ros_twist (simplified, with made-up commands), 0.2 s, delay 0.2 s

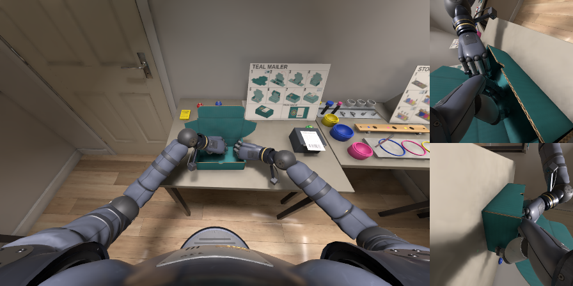R 523 -130 36, 81 8 -58, -10 100 1, 6, tips 14 37 124, 20 58 124, 4 58 124, -13 58 121, -28 59 109. L 514 -8 21, 42 -1 -91, 5 100 1, 26, tips 15 -26 124, 21 -67 126, 4 -67 126, -13 -68 122, -27 -69 109. Base. Head 0 53. Camera 121 0 607, 61 0 -79, 0 -100 0

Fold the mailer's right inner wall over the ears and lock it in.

right_twist: {linear: {x: -0.001, y: 0.000, z: -0.004}, angular: {x: -0.02, y: -0.21, z: -0.01}}
right_gripper: {position: 0.000}
right_thumb: {thumb_x: 0.000, thumb_y: 0.000, thumb_z: 0.000}
right_index: {index_x: 0.000, index_y: 0.000, index_z: 0.000}
right_middle: {middle_x: 0.000, middle_y: 0.000, middle_z: 0.000}
right_ring: {ring_x: 0.000, ring_y: 0.000, ring_z: 0.000}
right_little: {little_x: 0.000, little_y: 0.000, little_z: 0.000}
left_twist: {linear: {x: 0.000, y: 0.000, z: 0.000}, angular: {x: 0.00, y: 0.00, z: 0.00}}
left_gripper: {position: 0.032}
left_thumb: {thumb_x: 0.000, thumb_y: 0.000, thumb_z: 0.000}
left_index: {index_x: 0.000, index_y: 0.000, index_z: 0.000}
left_middle: {middle_x: 0.000, middle_y: 0.000, middle_z: 0.000}
left_ring: {ring_x: 0.000, ring_y: 0.000, ring_z: 0.000}
left_little: {little_x: 0.000, little_y: 0.000, little_z: 0.000}
cmd_vel: {linear: {x: 0.000, y: 0.000}, angular: {z: 0.00}}
head: {pan: 0.00, tilt: 0.00}
